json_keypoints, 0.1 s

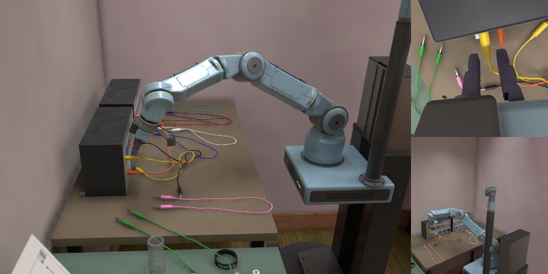R 759 235 153, 42 -1 -91, -2 -100 0, 20. Base. Camera 621 1401 748, -6 -90 -43, -100 7 1
{"arm": {"points": [709.1, 236.2, 261.7, 759.7, 255.6, 152.7, 758.9, 215.1, 152.6]}, "base": [0.0, 0.0, 0.000]}

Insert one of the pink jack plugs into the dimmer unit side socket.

{"arm": {"points": [666.4, 253.5, 276.2, 717.5, 271.3, 167.2, 715.5, 230.9, 167.1]}, "base": [0.1, 0.0, 0.000]}
